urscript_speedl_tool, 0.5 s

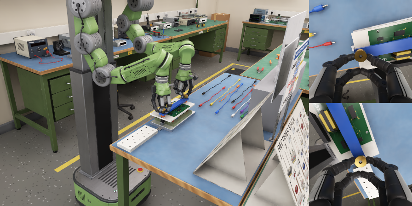R 47 571 1122, 0 100 0, 52 0 -85, 22, tips 18 -18 146, 18 19 146, -18 5 141, -18 -5 141. L 175 572 1324, 0 100 0, -76 0 -65, 22, tips 19 19 146, 18 -19 146, -18 -5 141, -18 5 141. Base. Camera 1472, 1 43 90, 100 -3 0

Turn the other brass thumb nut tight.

speedl(in_tool([0.000, 0.001, 0.000, 0.00, 0.00, 0.00]), a=5) # right
rq_move(241) # right
set_thumb([-0.001, -0.010, 0.008]) # right
set_index([0.000, 0.017, 0.014]) # right
set_middle([0.000, 0.008, 0.010]) # right
set_ring([0.000, -0.009, 0.008]) # right
speedl(in_tool([0.001, -0.005, 0.000, -0.01, -0.01, 0.23]), a=5) # left
rq_move(241) # left
set_thumb([0.001, 0.013, 0.008]) # left
set_index([0.002, -0.016, 0.014]) # left
set_middle([0.000, -0.010, 0.008]) # left
set_ring([0.000, 0.010, 0.008]) # left
set_base([0.000, 0.000, 0.000])
